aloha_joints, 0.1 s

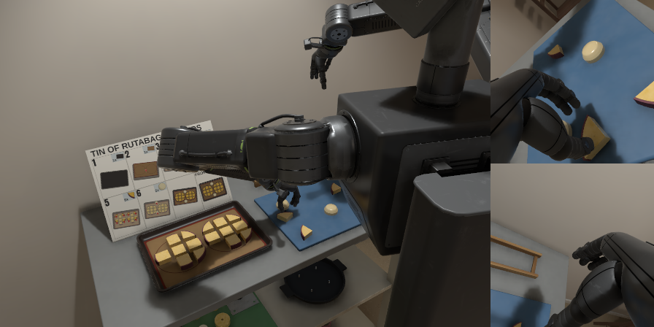R joints 123 12 -110 88 86 -69 77, 568 22 430, 0 0 -100, 100 0 0, 81, tips 13 -10 103, 18 89 104, 3 90 105, -11 90 102, -24 88 86. L joints 72 50 -112 102 63 -21 6, 458 140 65, 1 0 -100, -52 86 0, 37, tips 13 -15 105, 20 -64 105, 5 -64 105, -9 -34 55, -18 -33 50. Torso joints 864. Base. Camera -439 359 781, 85 -9 -51, -14 -99 -6
[1.254, 0.869, -1.962, 1.785, 1.097, -0.368, 0.107, 0.45, 0.013, -0.015, 0.105, 0.020, -0.064, 0.105, 0.005, -0.064, 0.105, -0.009, -0.034, 0.055, -0.018, -0.033, 0.050, 2.143, 0.217, -1.924, 1.542, 1.504, -1.201, 1.350, 1.00, 0.013, -0.010, 0.103, 0.018, 0.089, 0.104, 0.003, 0.090, 0.105, -0.011, 0.090, 0.102, -0.024, 0.088, 0.086, 0.864, 0.000, 0.000, 0.000]

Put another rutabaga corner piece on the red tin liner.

[1.249, 0.865, -1.961, 1.778, 1.094, -0.366, 0.110, 0.47, 0.013, -0.013, 0.105, 0.020, -0.066, 0.105, 0.005, -0.066, 0.105, -0.009, -0.034, 0.055, -0.018, -0.033, 0.049, 2.143, 0.217, -1.924, 1.541, 1.504, -1.201, 1.349, 1.00, 0.013, -0.010, 0.103, 0.018, 0.089, 0.104, 0.003, 0.090, 0.105, -0.011, 0.090, 0.102, -0.024, 0.088, 0.086, 0.864, 0.000, 0.000, 0.000]
